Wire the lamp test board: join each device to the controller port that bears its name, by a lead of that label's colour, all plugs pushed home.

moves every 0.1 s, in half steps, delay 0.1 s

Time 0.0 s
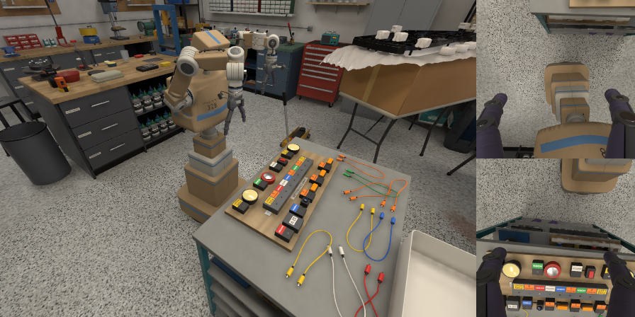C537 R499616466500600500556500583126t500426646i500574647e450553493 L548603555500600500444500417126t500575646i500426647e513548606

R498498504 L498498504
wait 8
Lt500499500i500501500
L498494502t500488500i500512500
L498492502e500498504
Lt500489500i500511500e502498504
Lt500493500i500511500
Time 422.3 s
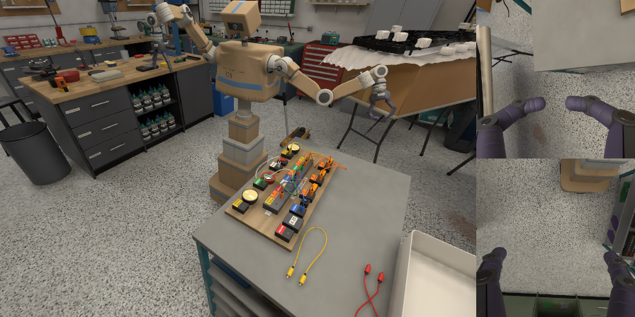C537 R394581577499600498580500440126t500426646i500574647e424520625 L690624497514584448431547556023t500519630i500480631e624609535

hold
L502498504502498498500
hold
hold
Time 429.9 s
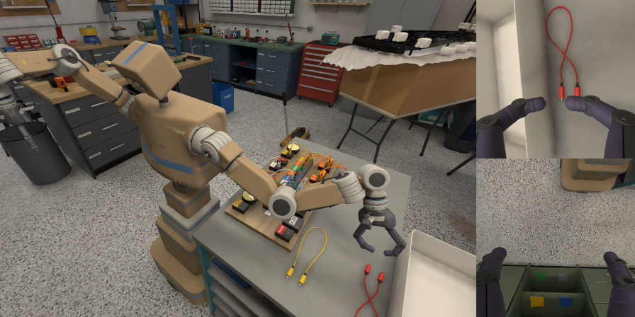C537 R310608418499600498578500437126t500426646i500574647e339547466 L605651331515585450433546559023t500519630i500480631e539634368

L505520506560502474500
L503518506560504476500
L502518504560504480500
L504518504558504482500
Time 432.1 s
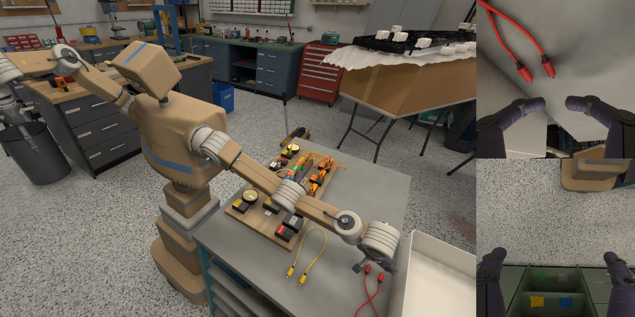C537 R310608418499600498578500437126t500426646i500574647e339547466 L609667335541587527445500583023t500519630i500480631e542630370

L484540478500500500500
L491538489
L498530498
L507520509
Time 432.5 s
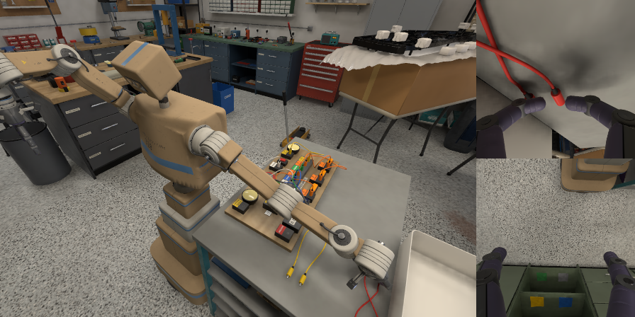C537 R310608417498600498578500437126t500426646i500574647e339547466 L606677330541587528445500583023t500519630i500480631e539631366

L512510517
L510502517
hold
hold
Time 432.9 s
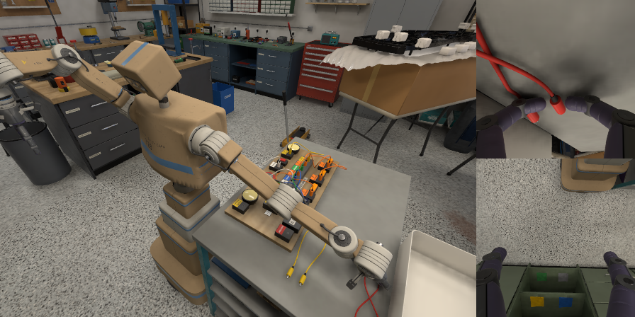C537 R309608418499600498578500437126t500426646i500574647e339546466 L608679332541587527445500583022t500519630i500481630e539631367

hold
hold
Lt500496500i500505500
hold
hold
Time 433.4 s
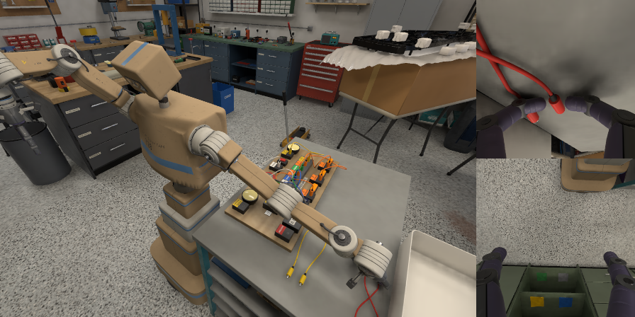C537 R310608418499600498578500437126t500426646i500574647e339546466 L608679332541587527445500583021t500519630i500481630e539632367

Lt500497501i500504501
Li500504501
Lt500497500i500505500
Lt500497498i500507497
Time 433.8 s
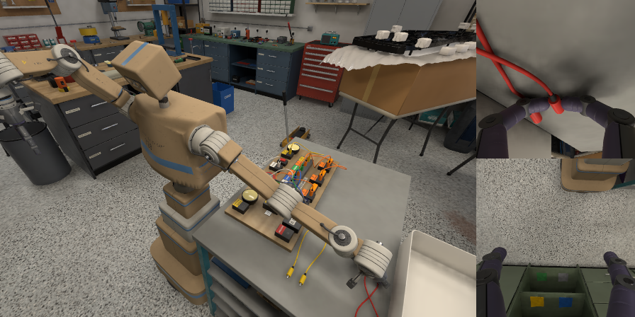C537 R310608418499600498578500437126t500426646i500574647e339546466 L608679332541587527445500583012t500514630i500486631e539632367

Lt500489493i500519488
Lt500482487i500528479
Lt500480486i500528478
L498488504
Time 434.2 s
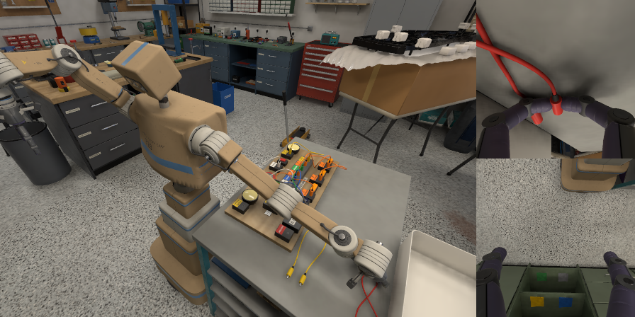C537 R310608418499600498578500437126t500426646i500574647e339547466 L608680332541587527445500583008t500514629i500489629e539632367

L498470504i500528479
L498448502t500481487i500527480
L498434502t500484490i500523485
L498426502t500488492i500519489
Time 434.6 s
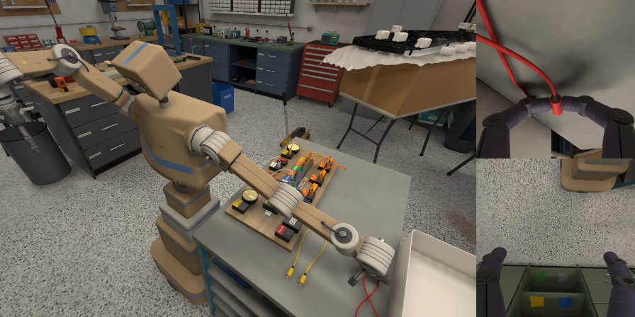C537 R310608417498600498578500437126t500426646i500574647e339547466 L608675332541587527445500583008t500513630i500489629e540631368

L498418504t500491494i500515492
L498416504
L498422504t500489493i500516490
L498442504i500516491
